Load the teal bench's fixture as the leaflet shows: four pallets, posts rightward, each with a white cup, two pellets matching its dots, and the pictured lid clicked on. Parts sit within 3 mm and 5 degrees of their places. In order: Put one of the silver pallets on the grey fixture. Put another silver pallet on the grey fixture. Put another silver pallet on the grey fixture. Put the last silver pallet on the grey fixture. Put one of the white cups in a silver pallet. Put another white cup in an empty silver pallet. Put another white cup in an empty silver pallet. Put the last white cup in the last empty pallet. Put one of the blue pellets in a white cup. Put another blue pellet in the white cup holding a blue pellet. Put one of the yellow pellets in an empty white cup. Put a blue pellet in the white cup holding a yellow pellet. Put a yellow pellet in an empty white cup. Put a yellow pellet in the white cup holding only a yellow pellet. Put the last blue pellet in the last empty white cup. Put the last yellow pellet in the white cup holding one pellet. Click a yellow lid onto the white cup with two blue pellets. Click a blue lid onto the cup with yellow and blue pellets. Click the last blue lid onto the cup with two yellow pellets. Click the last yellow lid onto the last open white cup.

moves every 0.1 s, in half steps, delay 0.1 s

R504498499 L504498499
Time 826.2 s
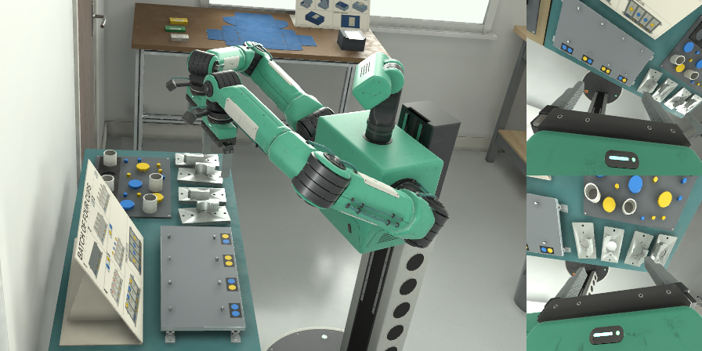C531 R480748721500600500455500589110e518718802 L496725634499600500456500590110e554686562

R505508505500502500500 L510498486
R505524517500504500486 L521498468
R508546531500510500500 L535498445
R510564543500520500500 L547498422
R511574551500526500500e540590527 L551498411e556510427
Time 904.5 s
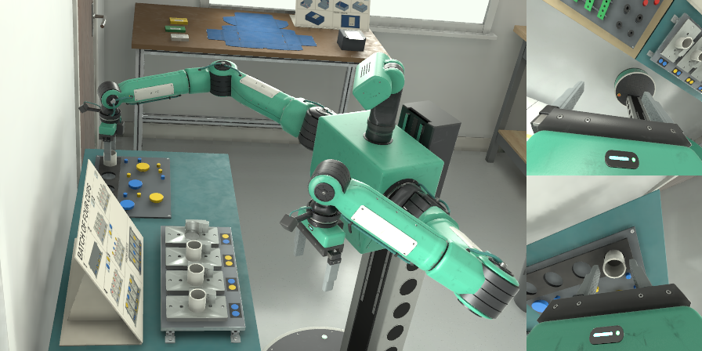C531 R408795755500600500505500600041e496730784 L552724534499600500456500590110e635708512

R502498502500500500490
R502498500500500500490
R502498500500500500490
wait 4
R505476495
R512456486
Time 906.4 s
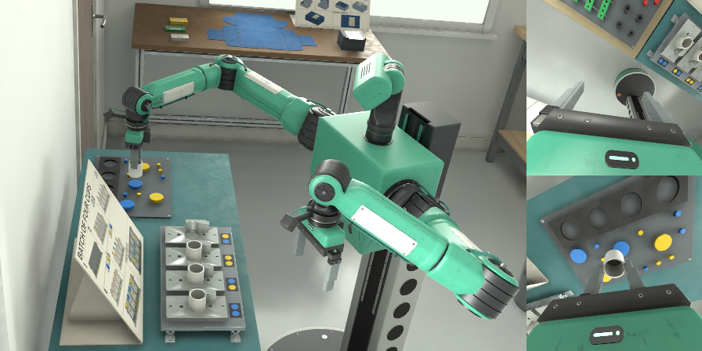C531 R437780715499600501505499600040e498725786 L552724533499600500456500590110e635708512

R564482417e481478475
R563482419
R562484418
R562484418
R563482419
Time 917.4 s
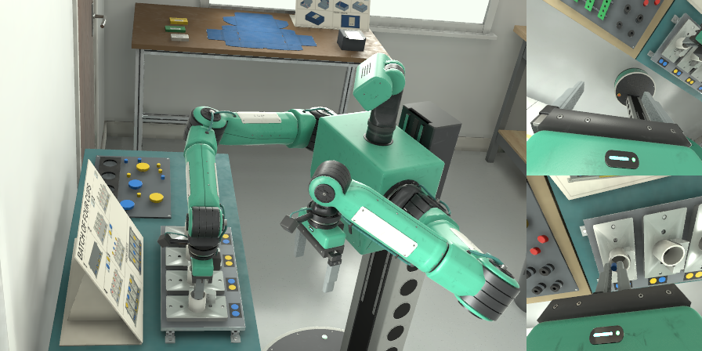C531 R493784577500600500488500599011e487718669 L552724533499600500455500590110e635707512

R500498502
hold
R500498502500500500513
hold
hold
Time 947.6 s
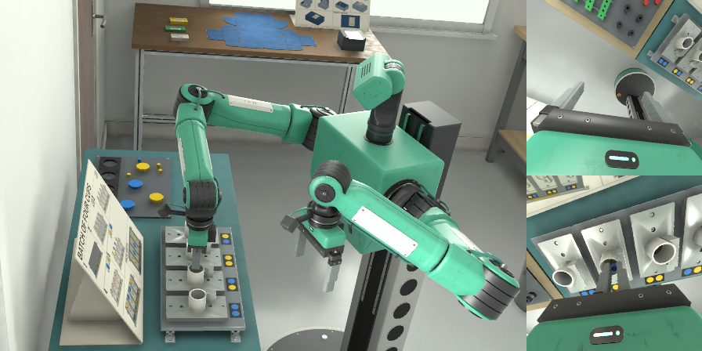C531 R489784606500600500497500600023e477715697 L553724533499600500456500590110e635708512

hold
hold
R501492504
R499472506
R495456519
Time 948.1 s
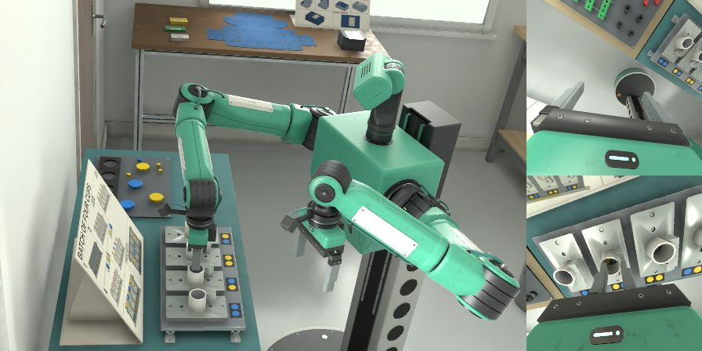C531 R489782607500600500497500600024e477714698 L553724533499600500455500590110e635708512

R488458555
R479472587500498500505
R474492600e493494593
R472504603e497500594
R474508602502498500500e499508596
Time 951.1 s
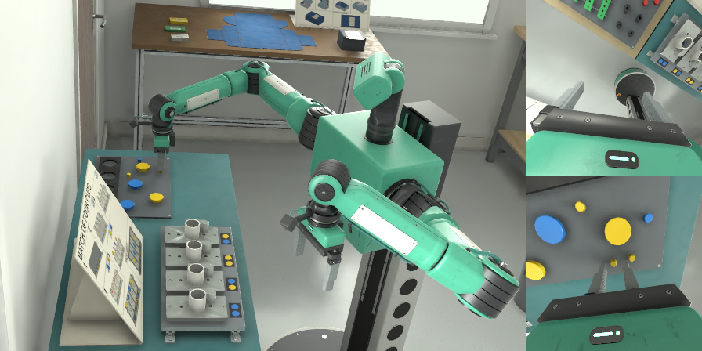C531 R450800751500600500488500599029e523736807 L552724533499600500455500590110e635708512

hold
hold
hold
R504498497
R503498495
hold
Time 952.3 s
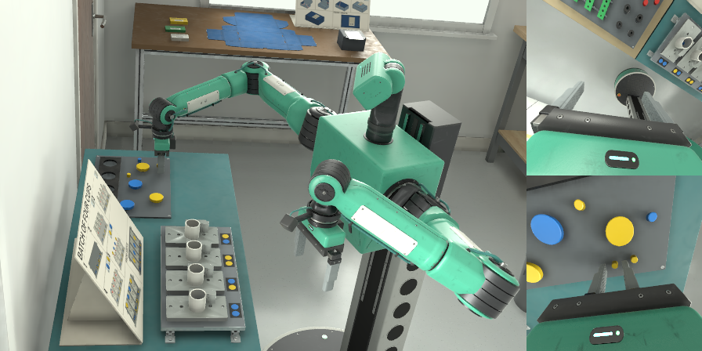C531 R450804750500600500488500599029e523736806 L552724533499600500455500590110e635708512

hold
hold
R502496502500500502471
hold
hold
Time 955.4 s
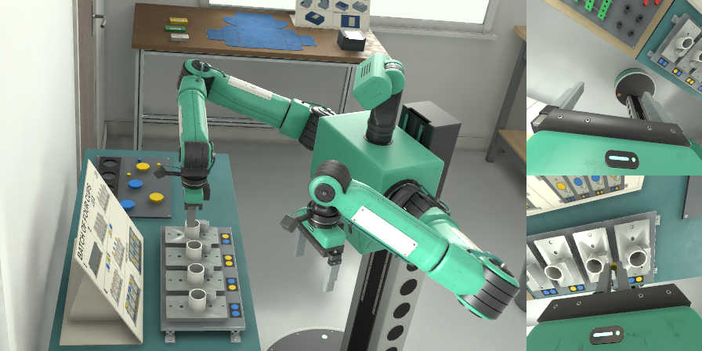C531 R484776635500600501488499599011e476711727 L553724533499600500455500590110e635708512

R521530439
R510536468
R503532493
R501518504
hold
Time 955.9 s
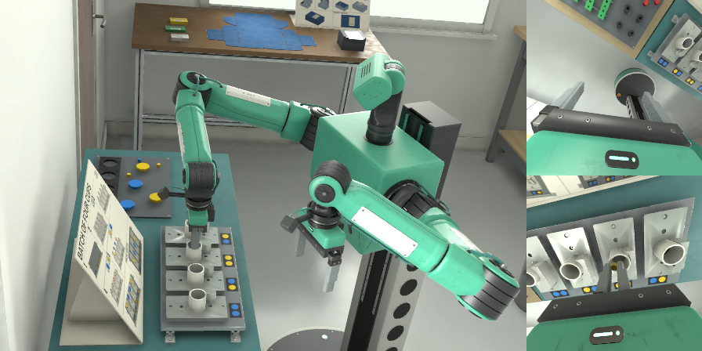C531 R487784627500600500488500599011e475715717 L552724533499600500456500590110e635708512

hold
hold
hold
hold
R501500504
R499500506
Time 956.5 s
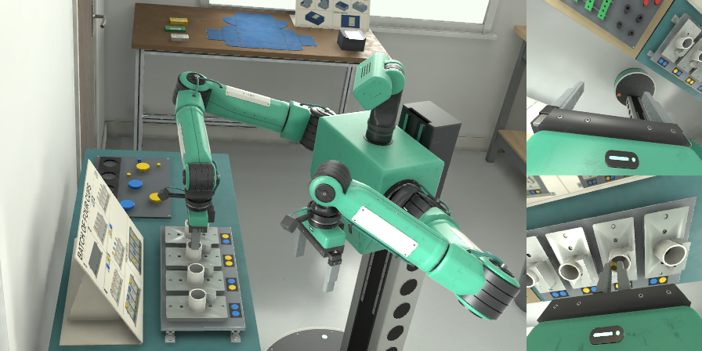C531 R487784627500600500488500599011e475715717 L553724533499600500455500590110e635708512

hold
hold
hold
R501498504500500500513
hold
hold
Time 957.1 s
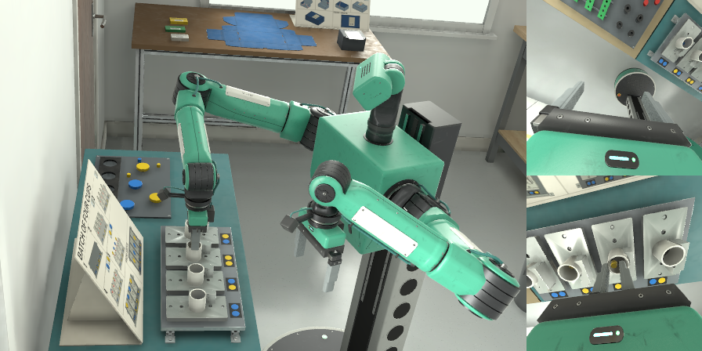C531 R487785627500600500488500599024e474715718 L553724533499600500456500590110e635708512

hold
R501488504e502490500
R497470509e504480509
R487462529500500500505
R468474561
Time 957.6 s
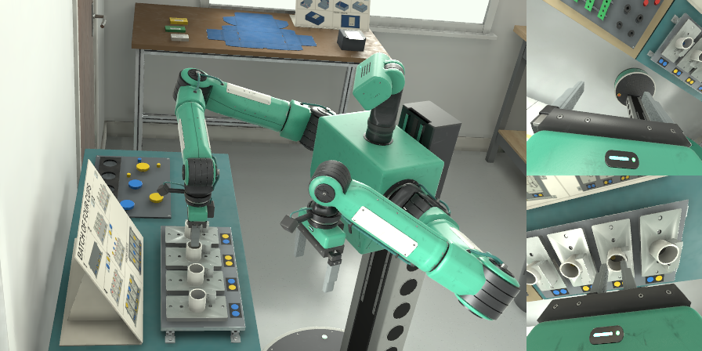C531 R486779630500600500487500599029e475711721 L553725533499600500456500590110e635708512

R455490586
R450502594
R452508594e513512585
R454512592e517512584
R451512590e519518582
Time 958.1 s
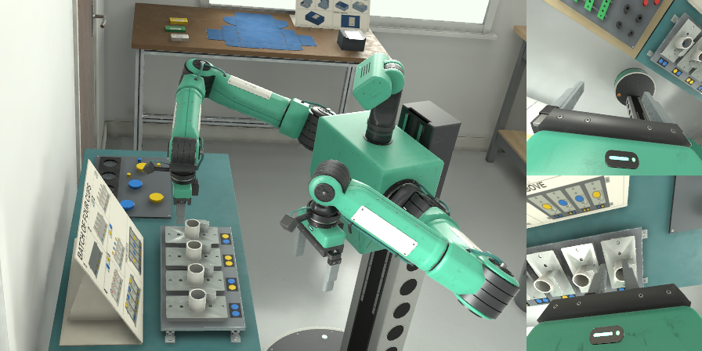C531 R472780654500600500488500599029e478715746 L553724533499600500456500590110e635708512

R452512592e522520577
R452512594e526520575
R452510592e529518572
R451510590e530516566
R451512590
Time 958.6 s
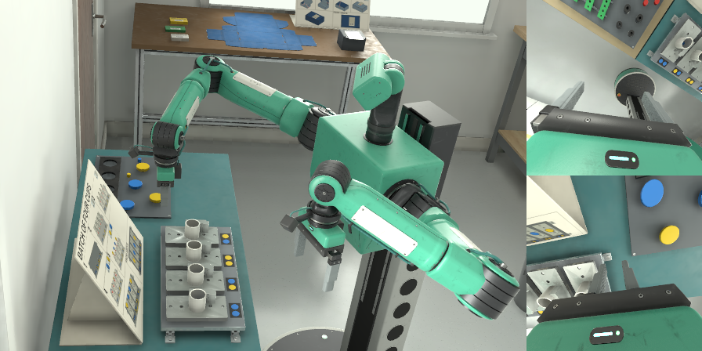C531 R458784680500600500487500599029e486720768 L553724533499600500456500590110e635708512

R452512592
R452512592
R451510590
R451510590e527512538
R451512590e526506534
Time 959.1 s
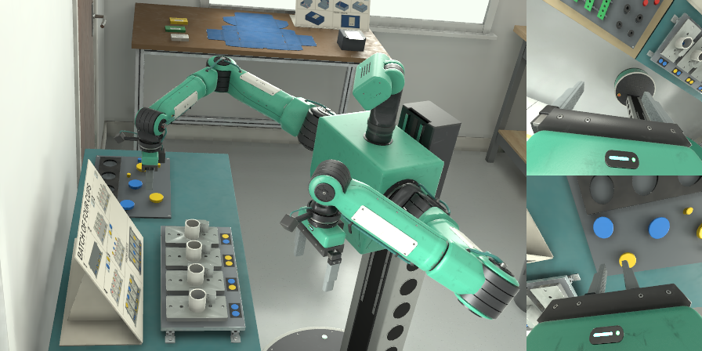C531 R444787705500600500488500599029e495725782 L552724533499600500456500590110e635708512

R452512592
R454510592
R453510590
R455516586
R457526579
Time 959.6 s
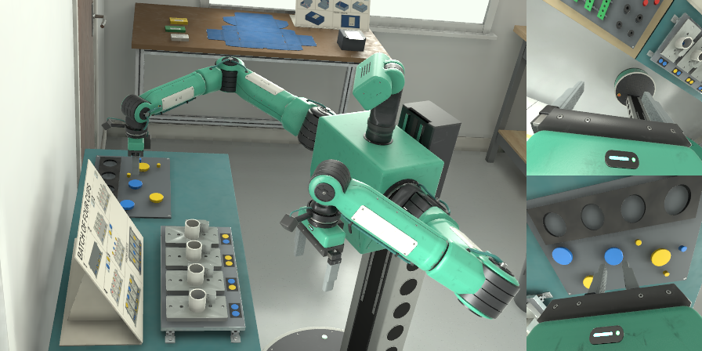C531 R431792730501600499488501599029e501729790 L552724533499600500456500590110e635708512

R467534563
R482538536
R495532515
R501516504
hold
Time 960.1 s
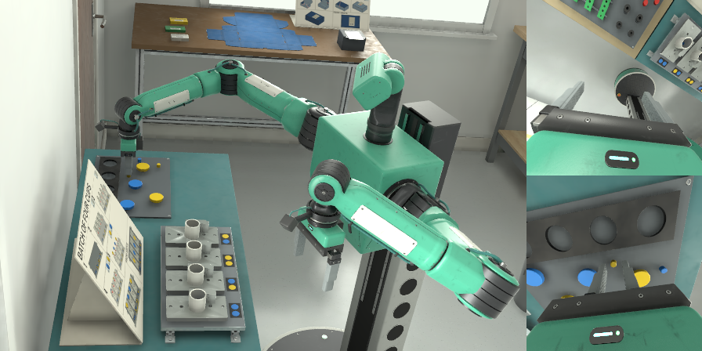C531 R425800739500600500488500599029e502731790 L552724533499600500455500590110e635708512

hold
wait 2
R504498497
R505496495
R504496497
hold
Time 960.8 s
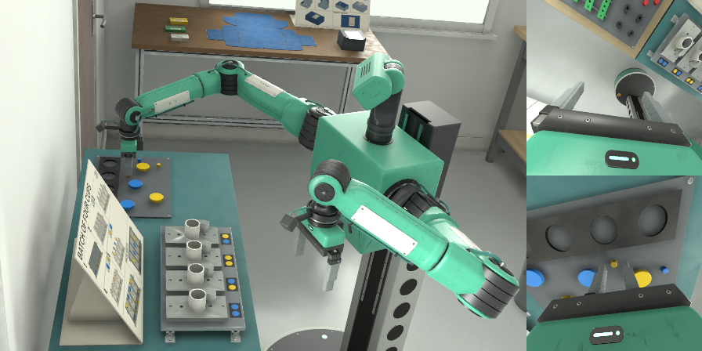C531 R426800739500600500488500599029e502731790 L552724533499600500456500590110e635708512

hold
R502512500e495498495
R502524502e495500495
R502518502500500502500e495500495
hold
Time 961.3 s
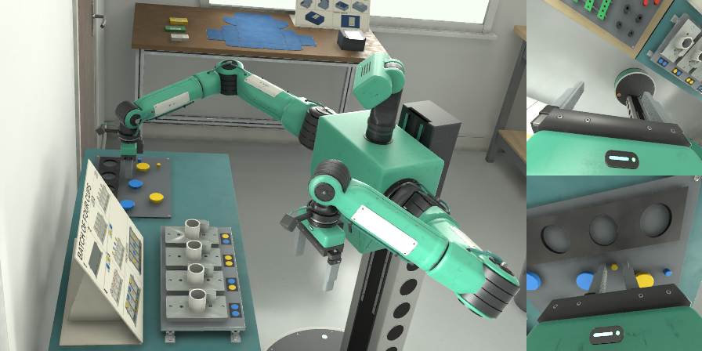C531 R426804739500600500488500599029e501731790 L552724533499600500455500590110e635708512

hold
hold
R502498500500500500471
hold
hold
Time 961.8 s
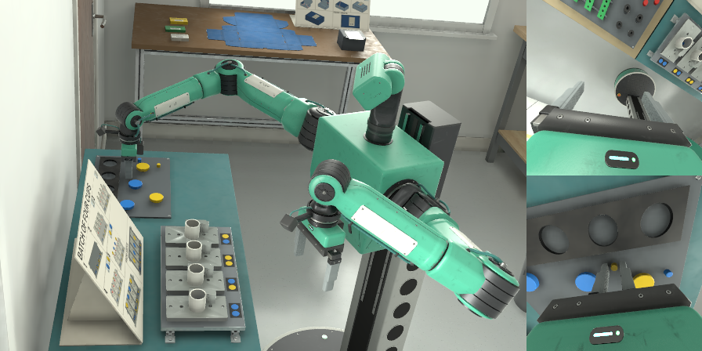C531 R426804739500600500488500599011e501731790 L552724533499600500456500590110e635708512

hold
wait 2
R502474500
R505450493
R520442466
R539446436
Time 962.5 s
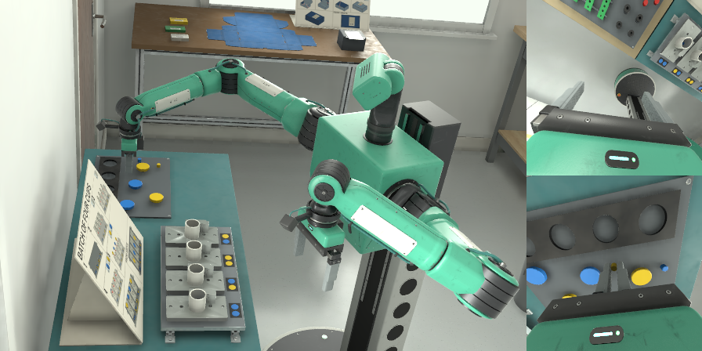C531 R427796736500600500488500599011e502730790 L552724534499600500455500590110e635708512

R548460418
R553476409
R554482407e477482474
R555484409e474478468
R555482409
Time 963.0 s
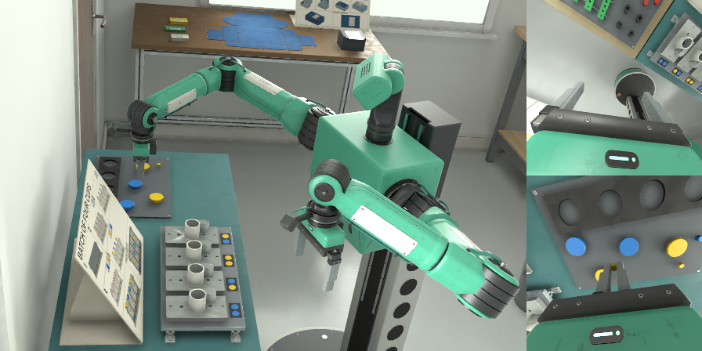C531 R441788711499600501488499599011e497725785 L552724533499600500455500590110e635708512

R555482409
R554484407
R554484407
R555482409e465478443
R553484411e467474439
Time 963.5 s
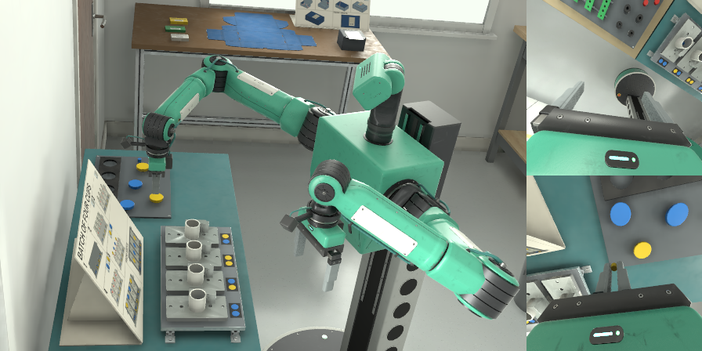C531 R456784685499600501488499599011e488721772 L552724533499600500456500590110e635708512

R553484409e465478431
R555484409498500498500e466484425
R555484409e470482422
R553482409e473480418
R553482409e476478411
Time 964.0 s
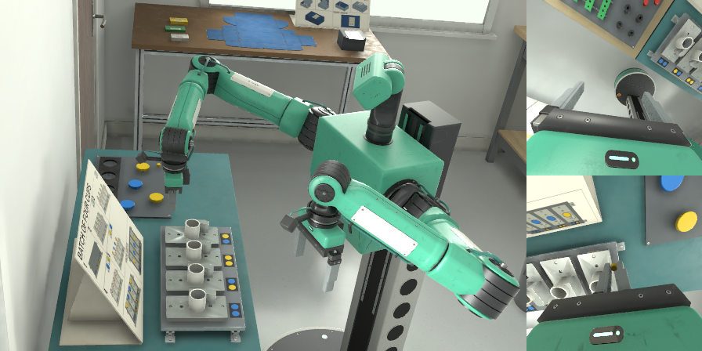C531 R470780659500600500488500599011e480715751 L552724533499600500455500590110e635708512

R553484411
R553486411
R551490413
R545508425
R536526443
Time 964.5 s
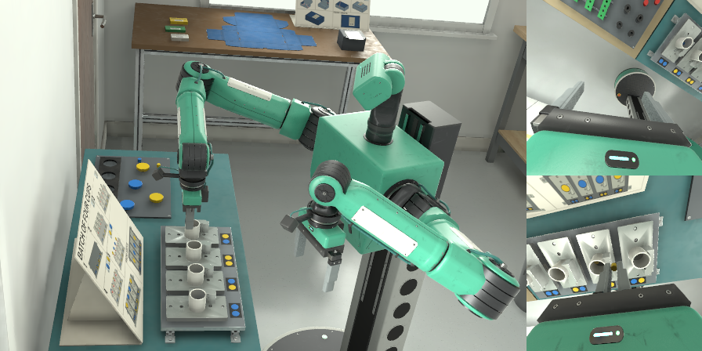C531 R484778635500600500488500599011e475712726 L553724533499600500455500590110e635708512

R521534470e496510456
R507530493
R501516504
hold
hold
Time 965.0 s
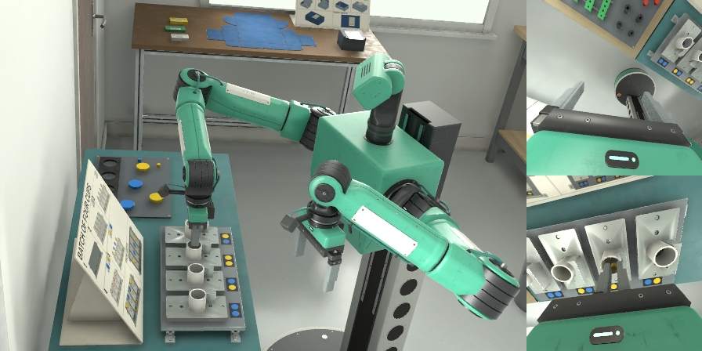C531 R487785631500600500488500599011e475714721 L553724533499600500456500590110e635708512

hold
hold
hold
R499500504
R499500506
hold
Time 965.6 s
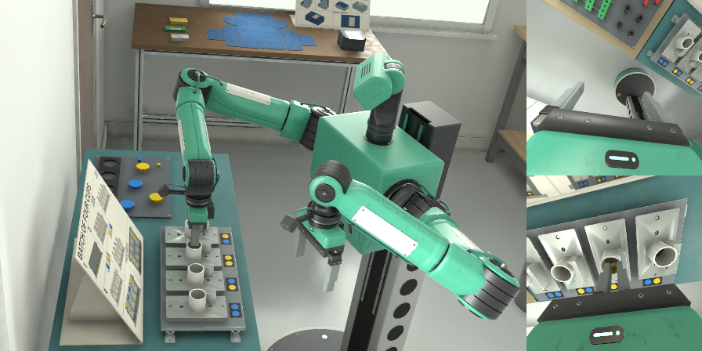C531 R486785631500600500488500599011e475714722 L553724533499600500455500590110e635708512

hold
hold
R500498502500500500513
hold
hold
hold
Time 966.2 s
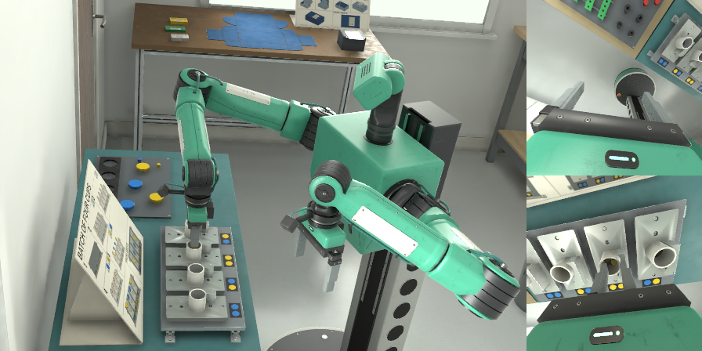C531 R486785631500600500488500599024e475714722 L553724533499600500455500590110e635708512

R501488506
R498466513
R486460535
R472474570500502500500
R462492594
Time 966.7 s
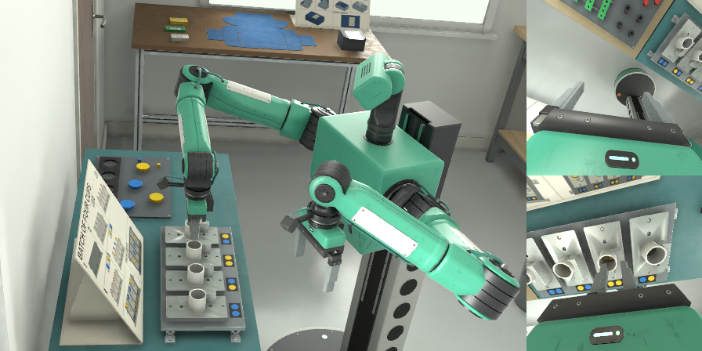C531 R484779636500600500488500599024e476712731 L553725533499600500456500590110e635708512

R459502601e516510597
R459508601500502500500e521510596
R459510601
R461512601
R461512601502502500500
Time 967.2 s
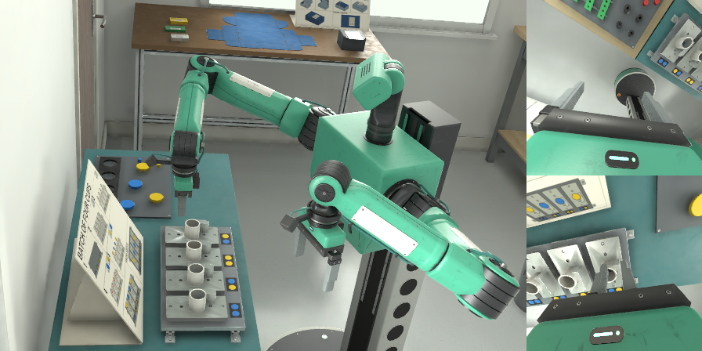C531 R473780664500600499489501599024e482717759 L553724533499600500455500590110e635708512

R459510601
R459510599500504502500e540518576
R459510599e544516573
R461510599e542522563
R461510599502502500500e541524558
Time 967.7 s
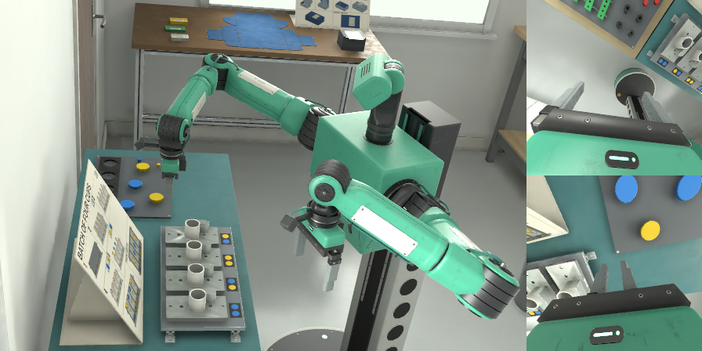C531 R461784692500600499492501600024e494723781 L553724533499600500456500590110e635708512

R459510599e542520553
R461510599500502500500e541516545
R461510599
R461510599500502502500
R459512599502504502500
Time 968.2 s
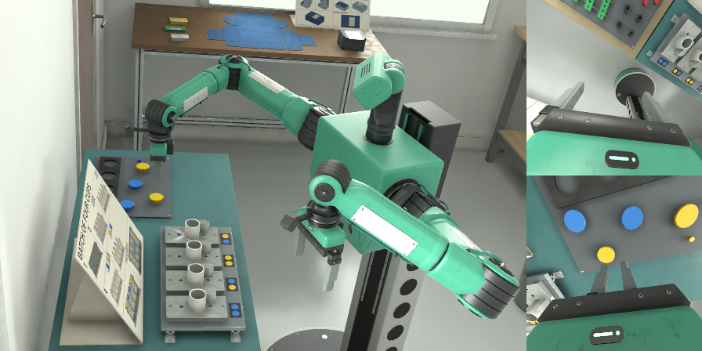C531 R450787719500600499493501600024e507729795 L552724533499600500456500590110e635708512

R459510599
R461510599
R461510599500502500500
R461510599
R462514594502502502500
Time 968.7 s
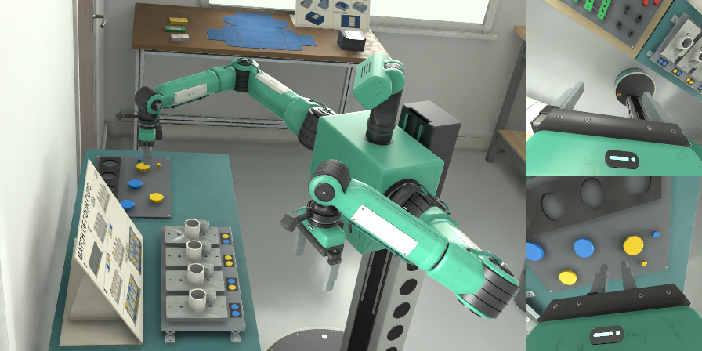C531 R438791747500600499496501600024e514733801 L552724533499600500456500590110e635708512

R465522588
R473532566
R486540537
R497532515
R501512504
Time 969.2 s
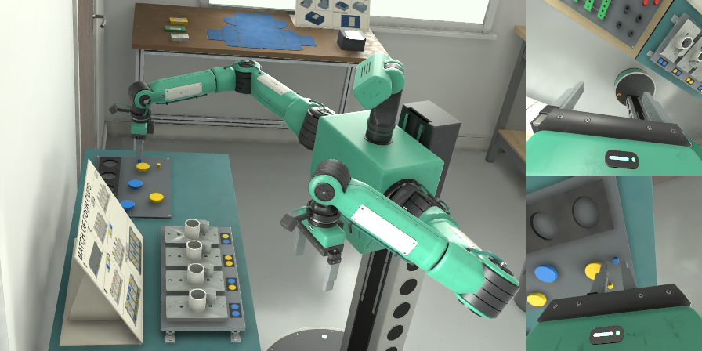C531 R431800765500600500496500600024e515734802 L552724534499600500455500590110e635708512

hold
hold
hold
hold
R503498495
hold
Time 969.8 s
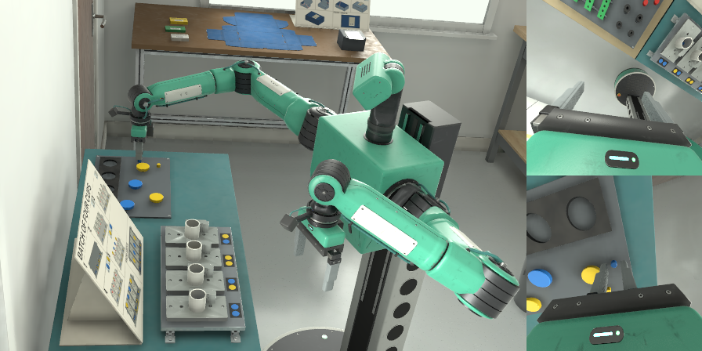C531 R430800765500600500496500600024e515734802 L552724534499600500456500590110e635708512

hold
hold
R502510502500500500505
R503522504
R502516502
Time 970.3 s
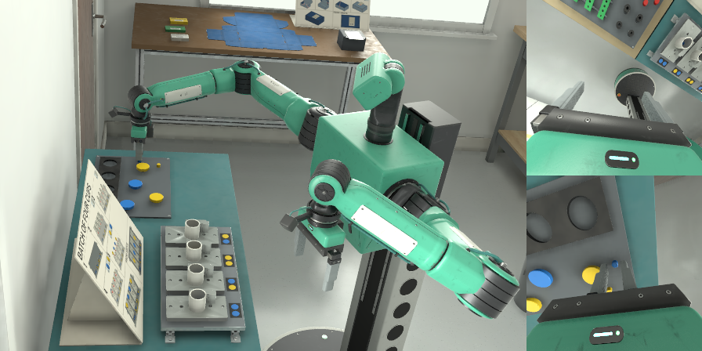C531 R431802765500600500496500600029e515735801 L552724534499600500456500590110e635708512

R502504500
hold
R504498499500500500471
hold
hold
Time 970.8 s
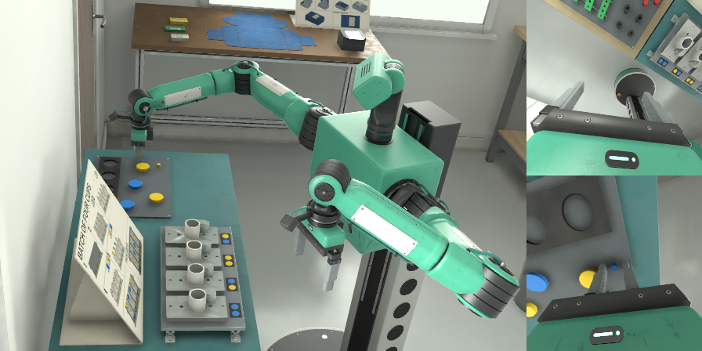C531 R431804765500600500496500600012e515735801 L552724534499600500456500590110e635708512

hold
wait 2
R502474500
R505450493
R518442464e500488500
R533446433e497488496
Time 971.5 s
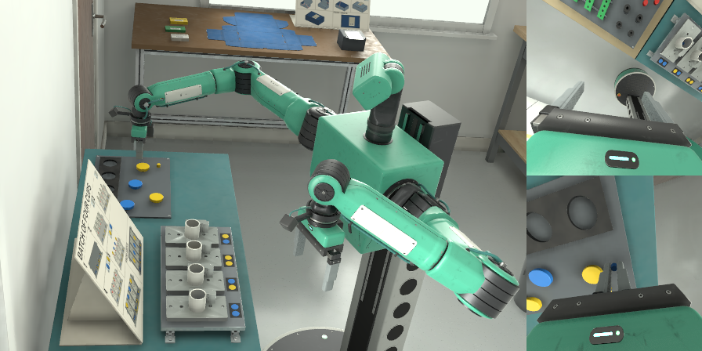C531 R431797763500600500497500600011e516734802 L552724534499600500456500590110e635707512

R541460413e492490491
R548476406e486494488
R547480402e481490485
R548484404e476486482
R548484404
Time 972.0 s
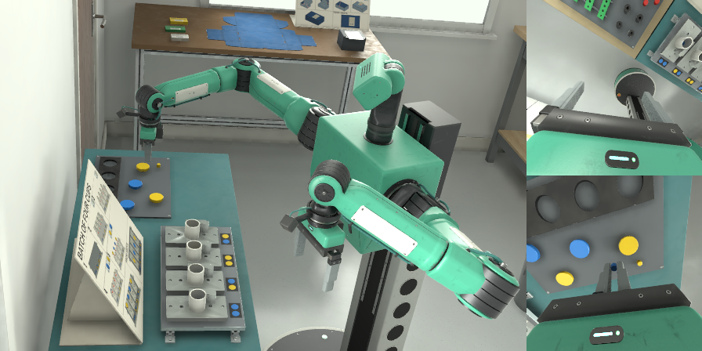C531 R443789738499600501496499600011e512731799 L552724533499600500455500590110e635708512

R548484404
R550482404498500498500
R548482404
R548484404e458476459
R548484404e454472449
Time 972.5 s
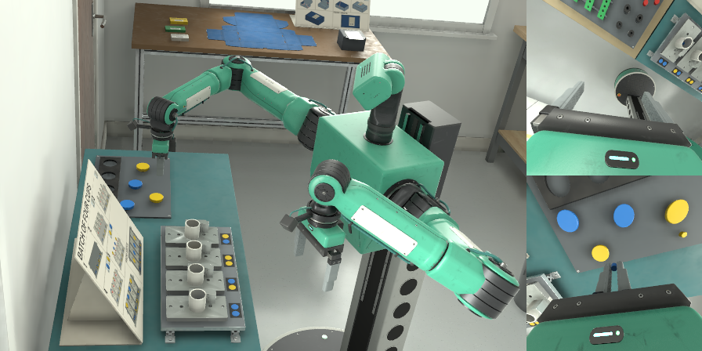C531 R456785712500600500496500600011e502726790 L552724533499600500456500590110e635708512

R548482404e453472445
R548484404
R546484404
R548484404
R548482406e457470420
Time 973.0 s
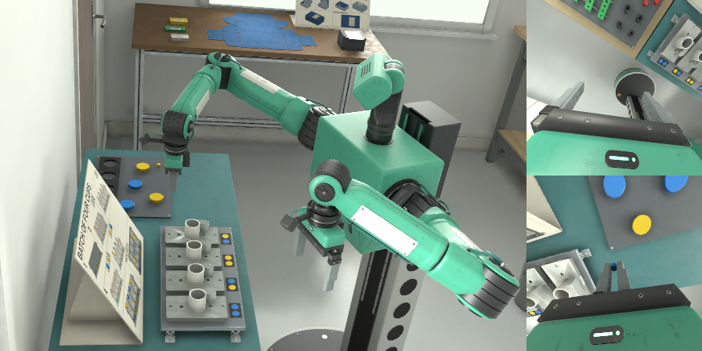C531 R468780684500600501496499600011e489719772 L552724533499600500455500590110e635708512

R546482406
R546484406
R546492408
R541510421e473488418
R531524437
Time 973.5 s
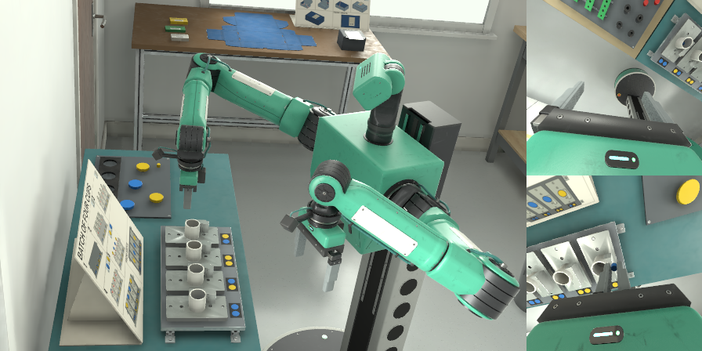C531 R481778658500600501496499600011e479713748 L553724533499600500455500590110e635708512

R518532466
R507532493
R501518504
hold
hold
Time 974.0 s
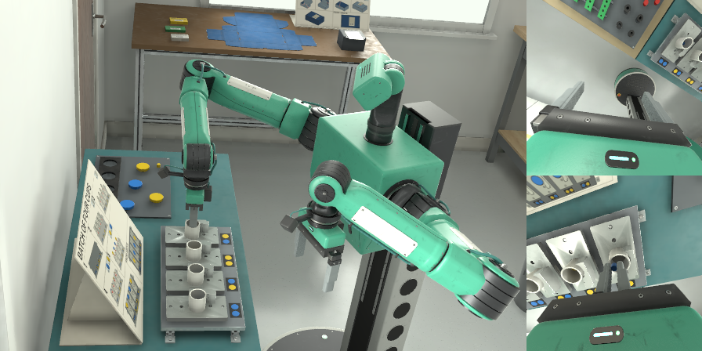C531 R484784652500600500496500600011e477715743 L552724533499600500456500590110e635708512

hold
hold
R501500504
R501500506
R501500506
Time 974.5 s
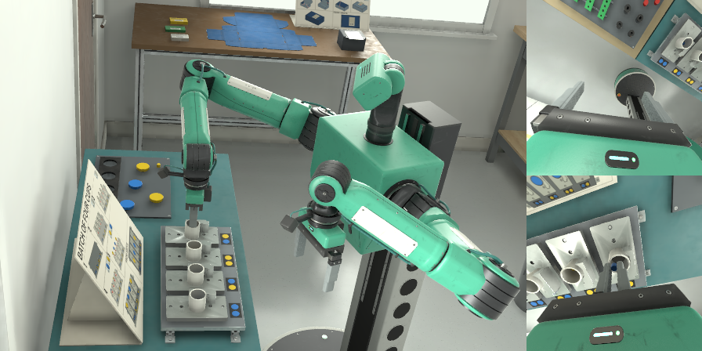C531 R484785652500600500496500600011e477715743 L553724533499600500455500590110e635708512

hold
hold
R500498502500500500513
hold
hold
hold
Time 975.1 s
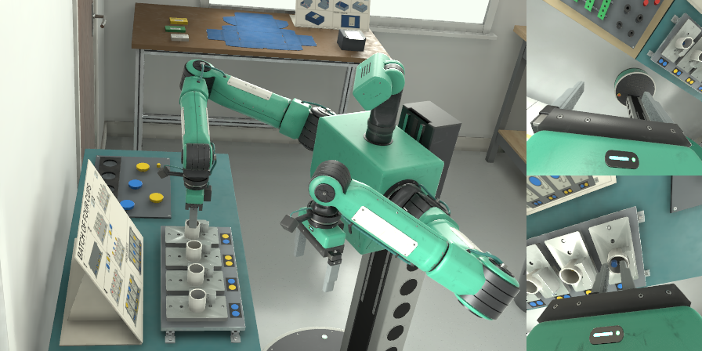C531 R484785652500600500496500600024e477715743 L553724533499600500455500590110e635708512

hold
R499482506
R497462515500500500505
R486466547
R476482578e524502577
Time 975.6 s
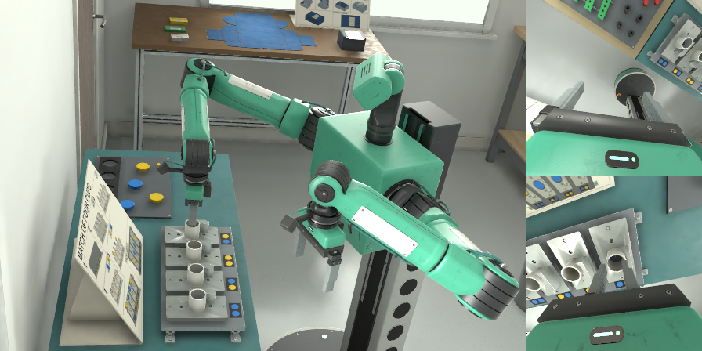C531 R483780655500600500496500600029e479714749 L553724533499600500456500590110e635708512

R471498595500498500500e532508588
R469506597
R469512597500498500500
R469514597
R469514597500498500500
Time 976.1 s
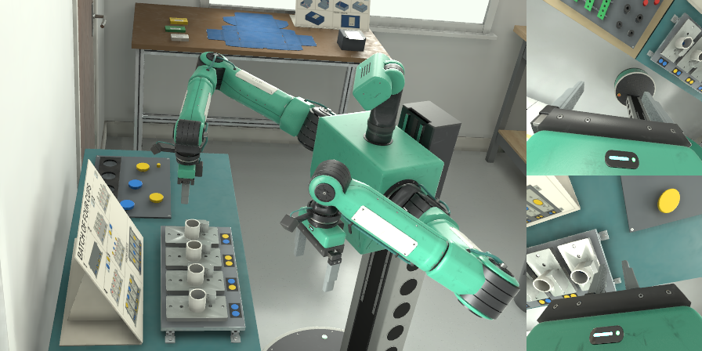C531 R474781681500600500495500600029e490720775 L552724533499600500456500590110e635708512

R469512595500496502500e549520570
R469512597
R469512597502498500500
R471514595502498500500
R471514595
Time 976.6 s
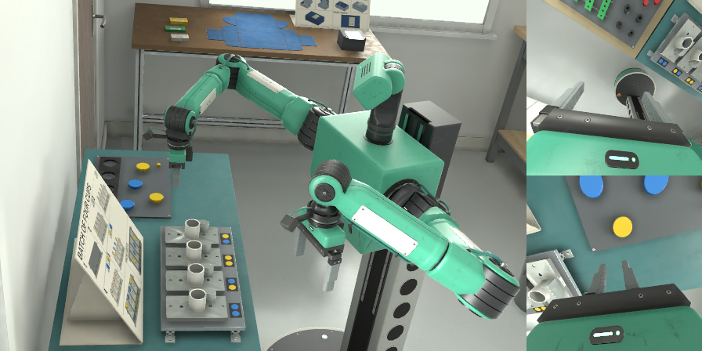C531 R465785708500600500492500600029e505728793 L553724533499600500455500590110e635708512

R469512597500498502500
R469512597500496500500
R469512595
R469512595502498502500
R469514595502498502500
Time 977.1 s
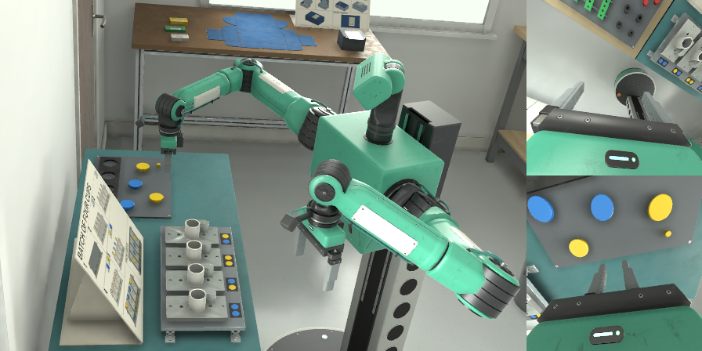C531 R456789734500600499490501599029e519734804 L552724533499600500455500590110e635708512

R470514593
R473522586500498500500
R476530578
R485536552
R494538523502500502500
